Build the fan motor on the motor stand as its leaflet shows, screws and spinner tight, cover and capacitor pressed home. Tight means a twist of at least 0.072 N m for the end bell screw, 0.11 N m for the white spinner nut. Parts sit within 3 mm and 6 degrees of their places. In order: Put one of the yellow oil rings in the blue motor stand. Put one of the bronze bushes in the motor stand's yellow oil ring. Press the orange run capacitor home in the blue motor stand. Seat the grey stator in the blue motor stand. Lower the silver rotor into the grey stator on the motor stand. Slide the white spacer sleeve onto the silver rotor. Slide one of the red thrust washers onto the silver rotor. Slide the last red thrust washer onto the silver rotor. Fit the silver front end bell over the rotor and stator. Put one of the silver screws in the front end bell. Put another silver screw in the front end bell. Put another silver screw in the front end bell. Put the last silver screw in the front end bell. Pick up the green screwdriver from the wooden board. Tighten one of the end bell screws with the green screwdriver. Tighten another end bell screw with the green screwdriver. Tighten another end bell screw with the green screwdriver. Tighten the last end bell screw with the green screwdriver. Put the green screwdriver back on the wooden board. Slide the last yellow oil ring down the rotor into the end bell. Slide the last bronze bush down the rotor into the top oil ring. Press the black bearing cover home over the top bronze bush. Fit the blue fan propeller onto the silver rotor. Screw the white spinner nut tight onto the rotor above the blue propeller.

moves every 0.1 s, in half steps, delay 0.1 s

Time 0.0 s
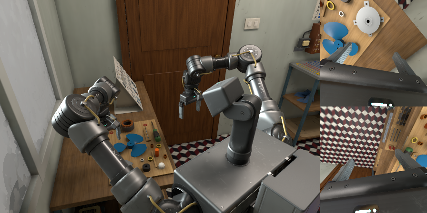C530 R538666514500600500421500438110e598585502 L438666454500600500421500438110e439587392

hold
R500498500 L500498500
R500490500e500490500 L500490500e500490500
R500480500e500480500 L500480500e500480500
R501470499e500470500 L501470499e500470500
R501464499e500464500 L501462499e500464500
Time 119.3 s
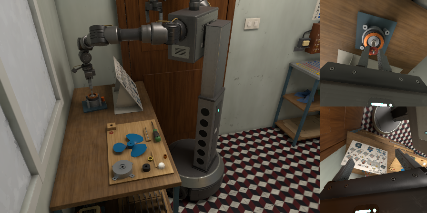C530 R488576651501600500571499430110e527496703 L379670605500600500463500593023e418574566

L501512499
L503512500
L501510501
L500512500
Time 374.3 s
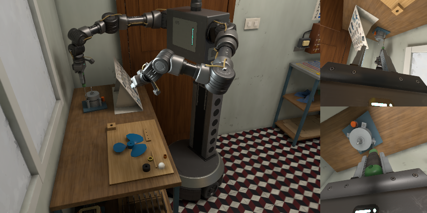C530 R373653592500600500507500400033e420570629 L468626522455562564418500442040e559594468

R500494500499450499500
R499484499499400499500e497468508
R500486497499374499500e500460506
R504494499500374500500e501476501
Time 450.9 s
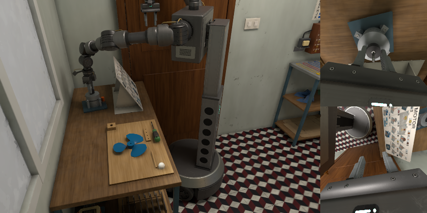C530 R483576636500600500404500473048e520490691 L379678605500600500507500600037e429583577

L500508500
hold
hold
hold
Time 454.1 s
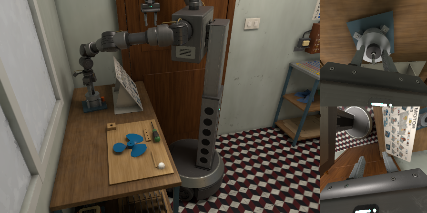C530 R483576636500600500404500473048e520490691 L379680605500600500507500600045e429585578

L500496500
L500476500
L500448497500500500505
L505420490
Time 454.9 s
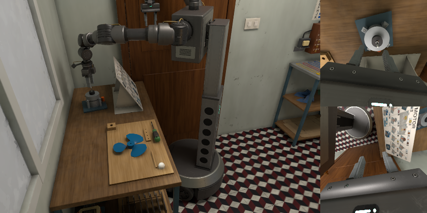C530 R483576636500600500404500473048e520490691 L385661597499600500509500600050e427570559

L558528418500506497500
L559548416500506497500
L558554421501508499500
L557558423500508500500
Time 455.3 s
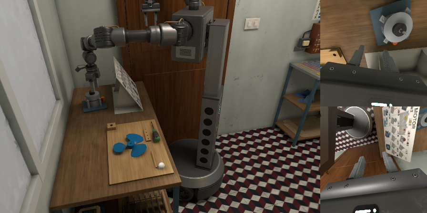C530 R483576636500600500404500473048e520490691 L395667583500600500513500599050e431573538

L557560423500508500500e529524422
L556558422500506500500e529524428
L556556422500506500500e533522429
L558552421500506500500
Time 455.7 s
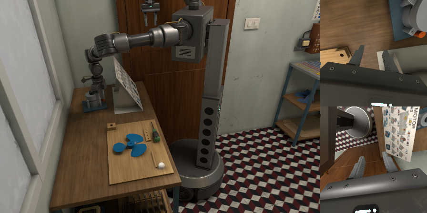C530 R483576636500600500404500473048e520490691 L406679567500600500518500598050e437578523

L559544419500508500500
L562534414501508499500
L564520412501508499500
L565510408500506500500
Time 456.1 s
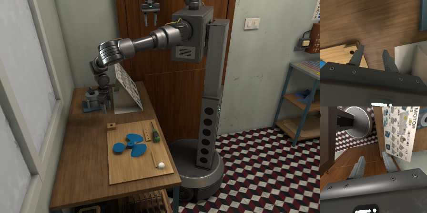C530 R483576636500600500404500473048e520490691 L418687550500600500523500597050e447581508

L567504410500508500500
L567502410500508500500
L565500411500508500500
L565500411500508500500
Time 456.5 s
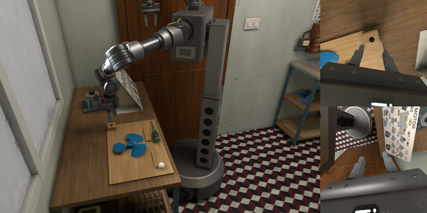C530 R483576636500600500404500473048e520490691 L431688532500600500528500596050e462580492

L565500408500508500500
L565500408500508500500
L565500411500508500500
L565500411499508499500
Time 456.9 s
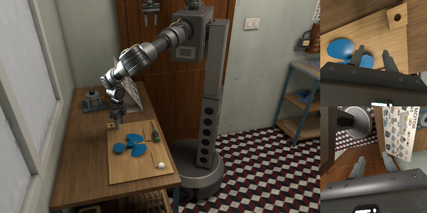C530 R483576636500600500404500473048e520490691 L446688511500600500534500594050e480578480

L564502412499506499500
L555510421500506500500
L548518434500506500500
L530524456
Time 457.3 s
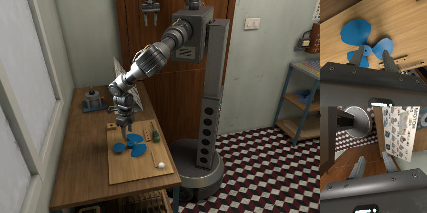C530 R483576636500600500404500473048e520490691 L456689497500600500538500592050e494576474

L517524477500502500500
L506516492
L503506497
hold
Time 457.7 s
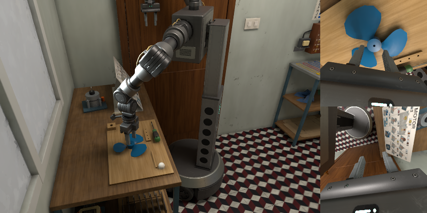C530 R483576636500600500404500473048e520490691 L459694492500600500540500592050e495576474

hold
hold
L499510501500496500500
L500520503500494500500
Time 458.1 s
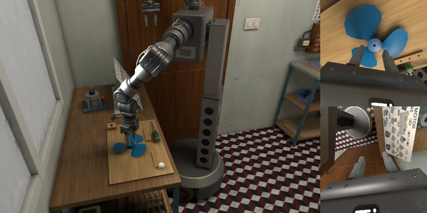C530 R483576636500600500404500473048e520490691 L460694492500600500539500592050e494576474

L500524503500494500500
L501520501
L500516500
L500512500
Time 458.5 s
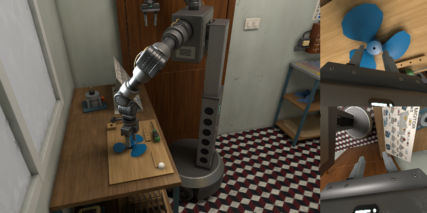C530 R483576636500600500404500473048e520490691 L460698492500600500536500593050e491577476

hold
hold
hold
L501500501500500500480
hold
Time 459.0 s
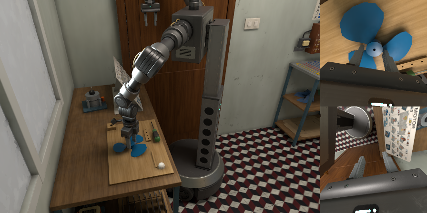C530 R483576636500600500404500473048e520490691 L459699492500600500536500593050e490578476

hold
hold
hold
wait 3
L496476504
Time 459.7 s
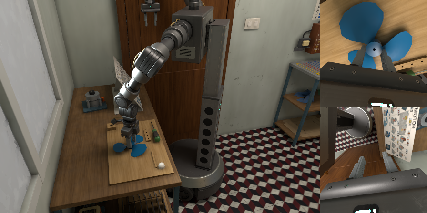C530 R483576636500600500404500473048e520490691 L460699492500600500536500593040e490578476

L487456509
L462448526
L434456549500498500500
L415468567
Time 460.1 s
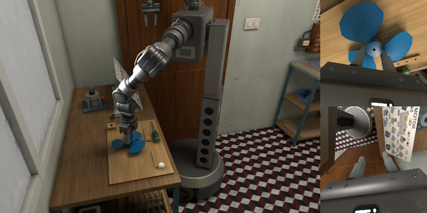C530 R484576636500600500404500473048e520490691 L453690497499600500536500593040e490577476

L409480575499496499500
L411490578
L413494579500496500500
L417496581
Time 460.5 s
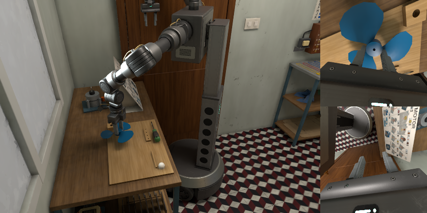C530 R483576636500600500404500473048e520490691 L435688512500600500534500594040e473580484

L421496583499498501500
L424490586499498501500
L424484588500496500500
L429470586500496500500
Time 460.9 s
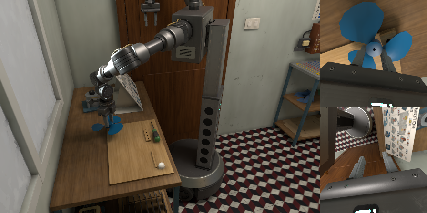C530 R483576636500600500404500473048e520490691 L419686529500600500532500595040e457582497

L435458586
L441446584500498500500
L444440584500496500500e446474565
L448438582
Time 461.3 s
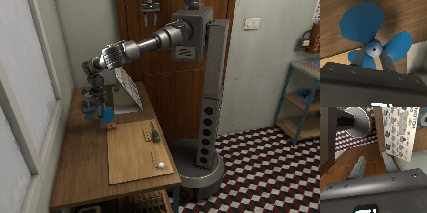C530 R483576636500600500404500473048e520490691 L408678544500600500530500595040e445580509

L451438583499498501500
L452440584500498500500e455466573
L453440588500496500500e456452583
L455444590e459448589
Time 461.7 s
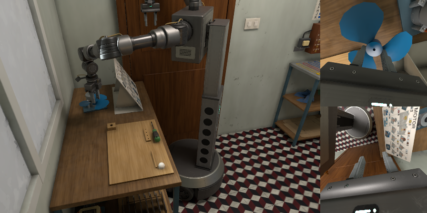C530 R483576636500600500404500473048e520490691 L398665561500600500528500596040e436572524

L454450596e463458599
L458458600500498500500e468470599
L460468604500496500500e474472608
L461474606e479476614
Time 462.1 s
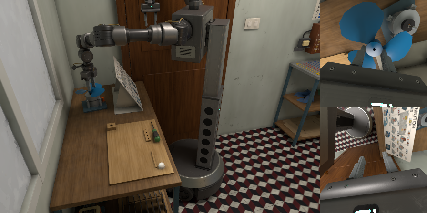C530 R483576636500600500404500473048e520490691 L388655584500600500526500597040e430565545

L463482602499498501500
L472500591500498503500
L478518574501498501500
L487528545500498500500
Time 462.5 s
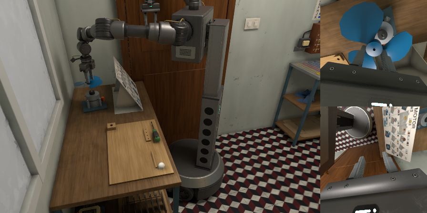C530 R483576636500600500404500473048e520490691 L382654600500600500524500597040e427566566

L493526520
L498520504
L500514500
L500512500
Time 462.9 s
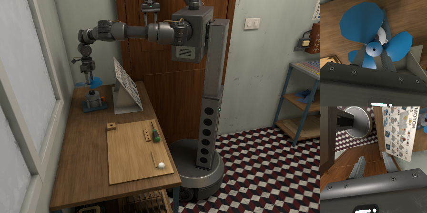C530 R483576636500600500404500473048e520490691 L381659605500600500524500597040e427569571

L500510500
hold
L501502501
hold
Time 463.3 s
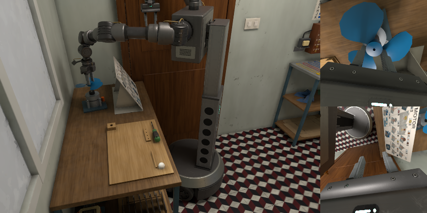C530 R483576636500600500404500473048e520490691 L380661605500600500524500597040e427570571

L501500499
hold
hold
hold
L500504500
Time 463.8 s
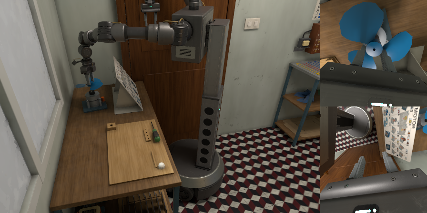C530 R483576636500600500404500473048e520490691 L381661605500600500524500597040e427570571

L501508501
L501510501
L500508500
L500506500
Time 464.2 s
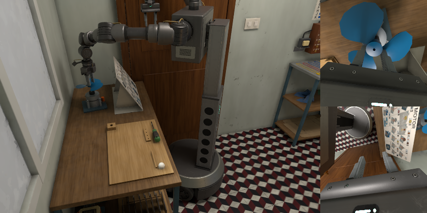C530 R483576636500600500404500473048e520490691 L381663605500600499524501597040e427571571

L500504500
L500506500
L500510500
L501512501
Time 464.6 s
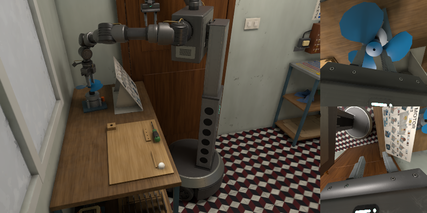C530 R483576636500600500404500473048e520490691 L381664605500600500524500597040e427572572

L501510501
L500510500
L500510500
L500510500
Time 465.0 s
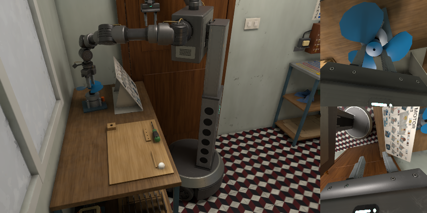C530 R483576636500600500404500473048e520490691 L381667605500600500524500597040e427574572

L500510500
L500510500
L500512500
L500512500
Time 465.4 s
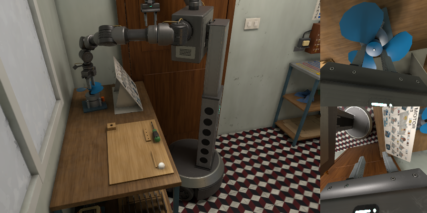C530 R483576636500600500404500473048e520490691 L381669605500600500524500597040e428576573

L500510500
L500510500
L500510500
hold
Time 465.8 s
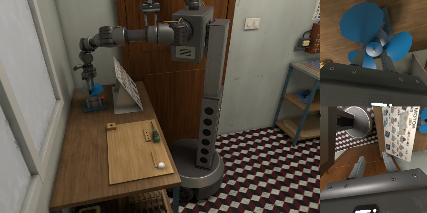C530 R483576636500600500404500473048e520490691 L381671605500600500524500597040e428577573

hold
hold
L500500500
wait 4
L501500501500500500510
hold
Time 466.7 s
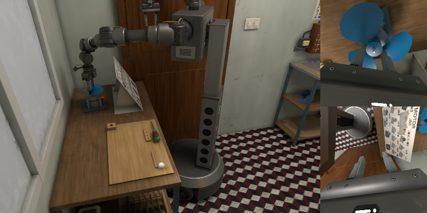C530 R483576636500600500404500473048e520490691 L381671605500600500524500597040e428577573

hold
hold
hold
hold
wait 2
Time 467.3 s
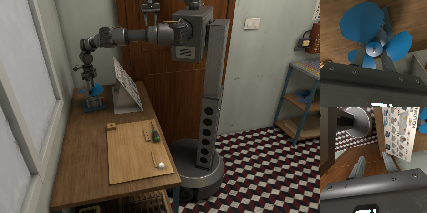C530 R483576636500600500404500473048e520490691 L381671605500600500524500597050e428577573

hold
hold
L503478494500498500500
L510456488500494500496
L523446469501482501500
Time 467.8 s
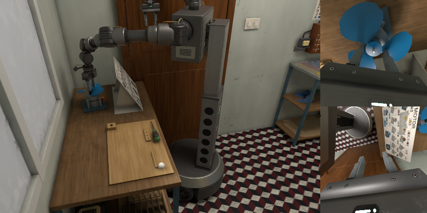C530 R483576636500600500404500473048e520490691 L381669604500600500523500597050e427574570

L542456448500472500500
L554478432500464500500
L557502426501462499500
L559518425501460499500
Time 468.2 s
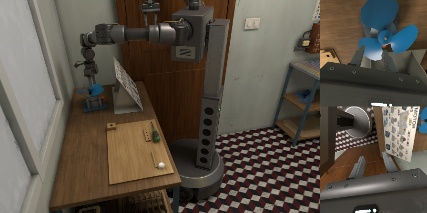C530 R483576636500600500404500473048e520490691 L389662594499600500503500600046e428571550

L559520425500460497500
L560522426499460499500
L562526425500458500500
L560534426500460500500e532516419
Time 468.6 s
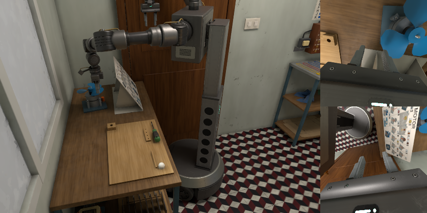C530 R483576636500600500404500473048e520490692 L401666579500600500475500597046e434574530

L562542425501460499500
L560550426501460499500
L559554425500460500500
L559554425499460499500
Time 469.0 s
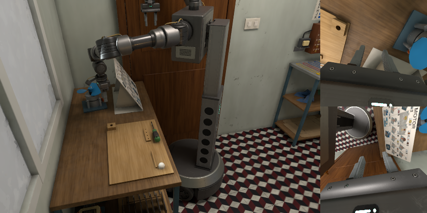C530 R483576636500600500404500473048e520490691 L413675564499600500449499586046e442579515

L560550426499460499500
L560544426500460500500
L562538425500460500500
L559526425500460500500
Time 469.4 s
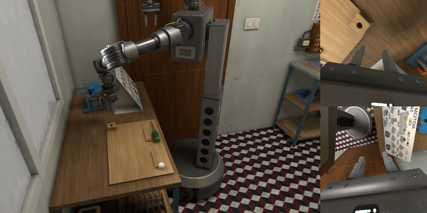C530 R483576636500600500404500473048e520490691 L425685549500600500427500568046e452584502

L559518425500460500500
L560510426500460500500
L560504426500460500500
L560502426500460500500
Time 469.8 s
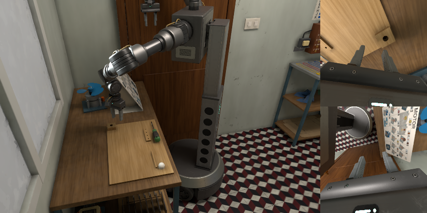C530 R483576636500600500404500473048e520490691 L439688532500600500409500542046e465583490

L560500426500460500500
L560500426501460499500
L559500425500458500500
L560500426500458500500
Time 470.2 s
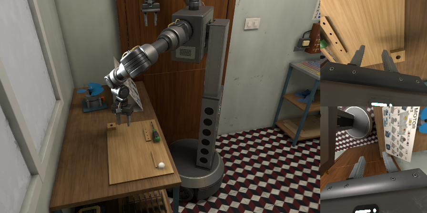C530 R483576636500600500404500473048e520490691 L451689516500600500401500514046e480579480

L560500426500460500500
L559498428500462500500
Re499500501 L559498425500460500500e576476474
L557500426500460500500e576478477
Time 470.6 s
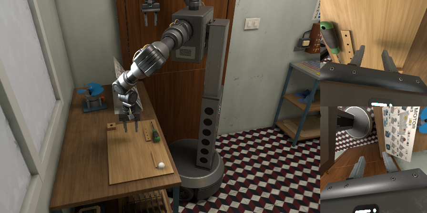C530 R483576636500600500404500473048e520490692 L461688503500600500401500490046e495574474

L559500428501460501500
L560500426500460500500
L562500425500460500500
L559498425500460500500
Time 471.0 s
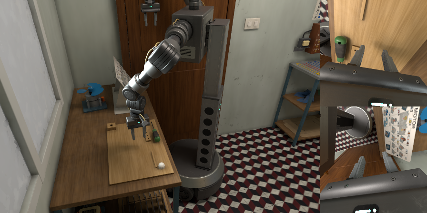C530 R483576636500600500404500473048e519490692 L473689488500600500408500462046e509570471

L560498426500460500500
L559498428500460500500e557488497
L560500426500460500500e555492498
L557500426500460500500e551494500
